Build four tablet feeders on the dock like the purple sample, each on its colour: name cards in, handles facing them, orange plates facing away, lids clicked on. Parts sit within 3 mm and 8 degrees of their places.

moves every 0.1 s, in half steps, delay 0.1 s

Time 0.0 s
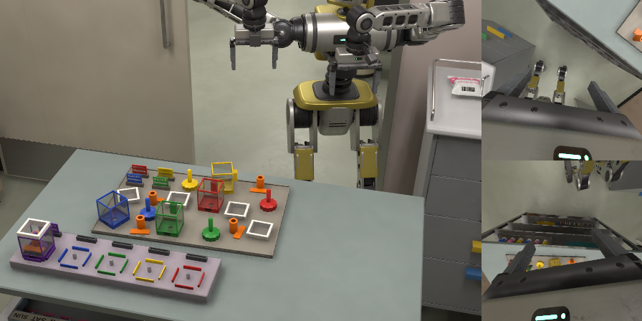C533 R508717701500600500600500506110e465674758 L577720666500600500400500494110e644672694

hold
R500494500 L500494500
R500480500e500482500 L500480500e500482500
R500464500e500464500 L500464500e500464500
R500454500e500454500 L500452500e500454500
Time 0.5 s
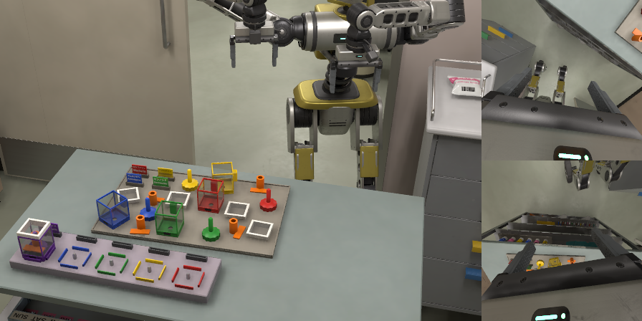C533 R508712701500600500600500506110e465670758 L577715666500600500400500494110e643668694

R500450500e502454499 L500450500e498454501
R500452500e502456499 L500452500e498456501
R500462500e500460500 L500462500e500460500
R500476500e496468499 L500476500e501466498
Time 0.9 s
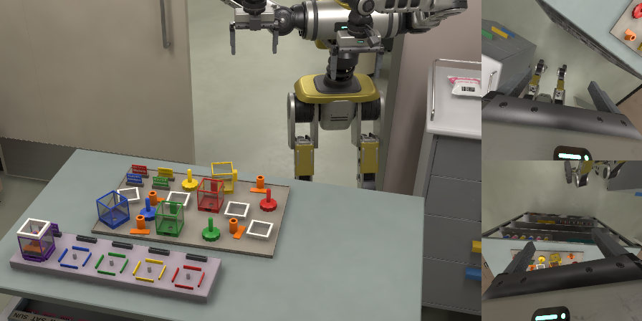C533 R508702701500600500600500506110e465660758 L577705666500600500400500494110e643659695

hold
hold
hold
hold
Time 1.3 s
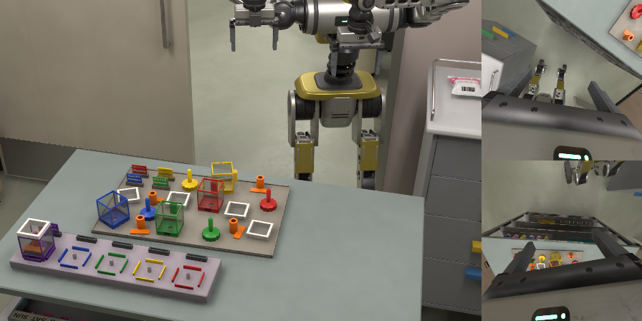C533 R508702701500600500600500506110e465658758 L577705666500600500400500493110e644657694

hold
B504500500
B515500500
B531500500
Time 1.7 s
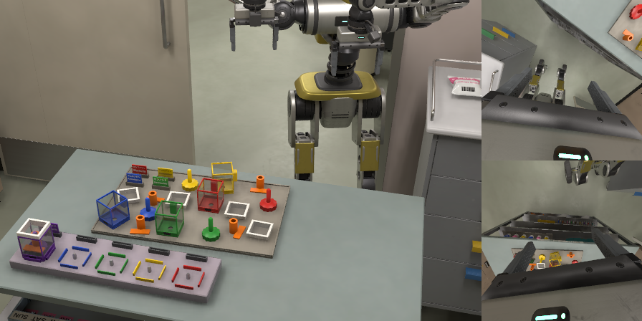C533 R508701699500600499600500506110e465658755 L578704665500600500400500494110e644657692

B542500500
B543500500
B534500500
B517500500
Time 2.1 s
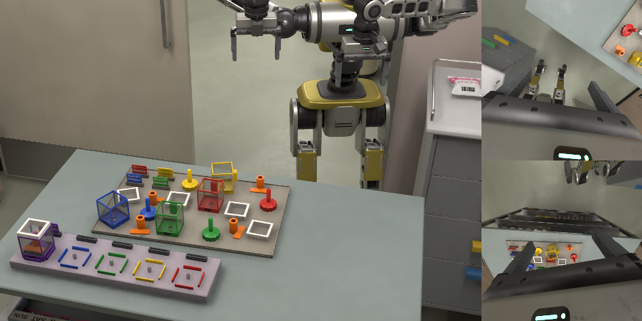C533 R509702683500600500600500506110e466658742 L579705648500600500400500493110e645657679

B503500502
B498500508
B498500515
B499500522
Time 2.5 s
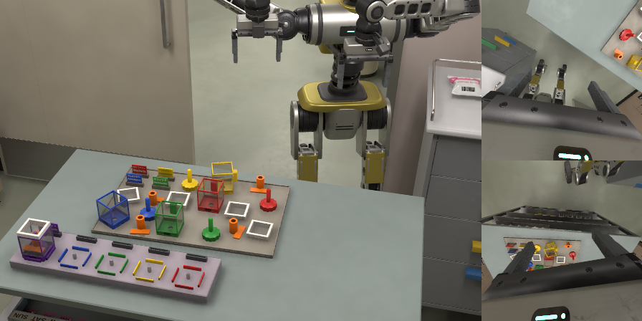C533 R510701680500600499600500508110e466658737 L580704647500600500400500492110e645657675

B500500528
B501500534
R502500499 L502500499 B501500540
B500500546
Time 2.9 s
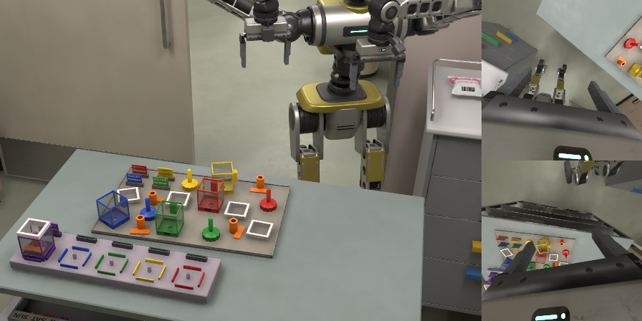C533 R517701672500600500598500518110e468658724 L591704646500600500402500482110e653657682

B500500552
B500500557
L501500502 B500500562
B500500567
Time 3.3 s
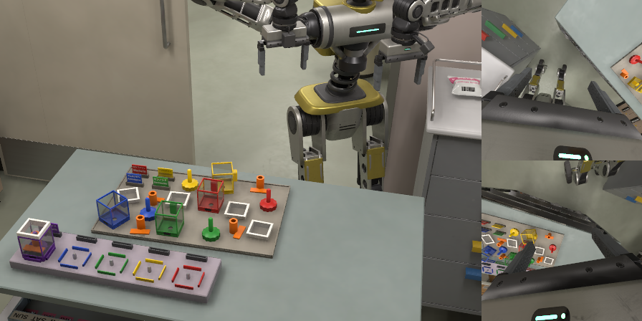C533 R529701664500600500595500532110e472658710 L605704648500600500405500468110e661657690

B500500571
R502500499 B500500575
B500500578
B500500580
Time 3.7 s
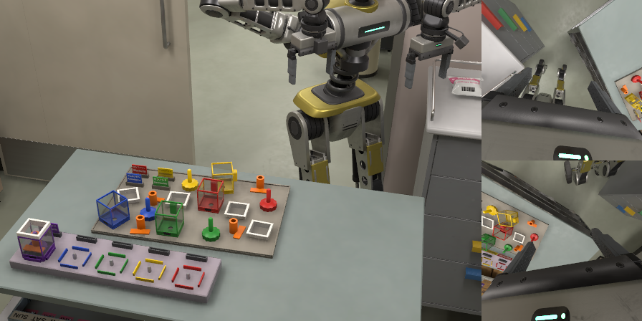C533 R548701653500600500586500551110e482658687 L626704655500600500414500448110e671657707

B500500582
B500500584
B500500586
B500500587
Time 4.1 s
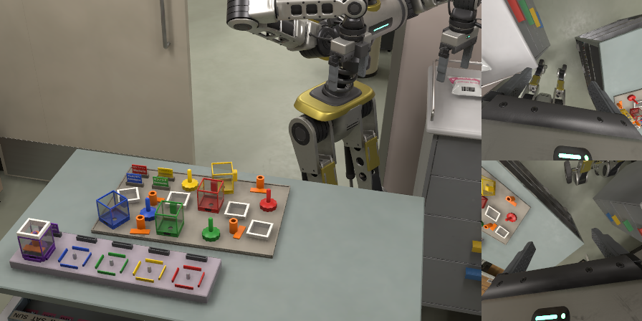C533 R576701647500600500568500573110e506658658 L650704670500600500432500427110e679657735

B500500587
B500500586
B500500585
B500500583
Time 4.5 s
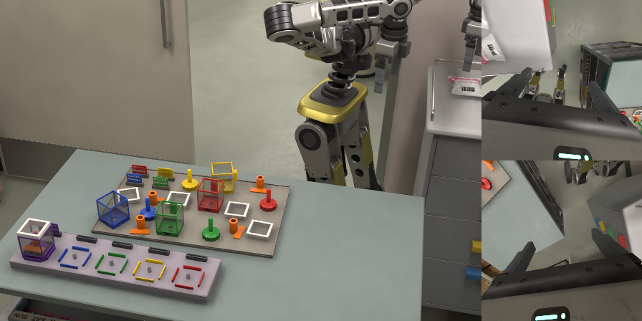C533 R599701647500600500550500586110e524658645 L666704686500600500450500413110e679657754

B500500581
B500500579
B500500577
B500500573
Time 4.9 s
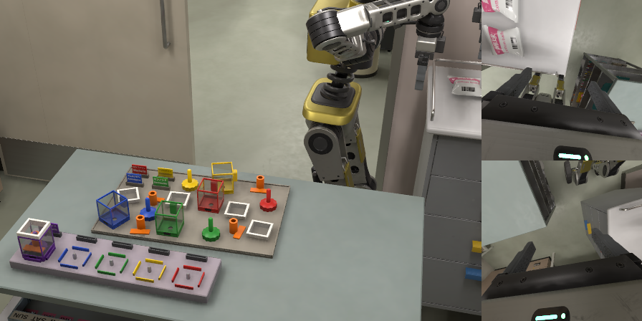C533 R625701654500600500525500597110e557658631 L679704710500600500475500403110e673657781

B500500569
B500500565
B500500560
B500500555
